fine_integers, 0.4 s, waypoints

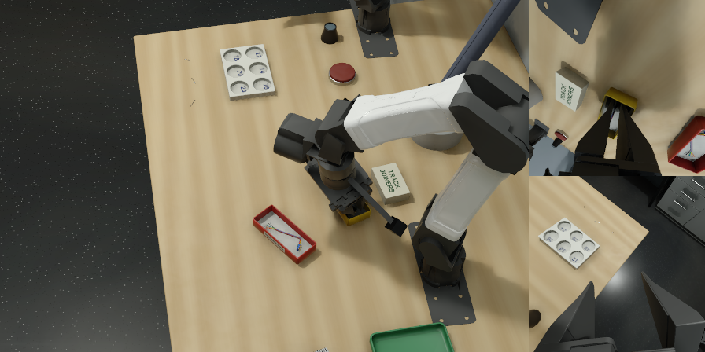R 312 -345 119, 58 33 -74, 74 -60 31, 75. L 180 173 19, -15 -35 -92, 87 40 -29, 12. Camera 420 1035 1223, -6 -62 -78, -99 11 -1
31168,-34479,11946,-25616,-14031,-11282,7500,18009,17348,1859,15762,25858,-5936,1237

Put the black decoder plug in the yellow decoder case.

31173,-34472,11949,-25614,-14037,-11281,7500,17792,17511,2242,15790,25993,-5943,1247
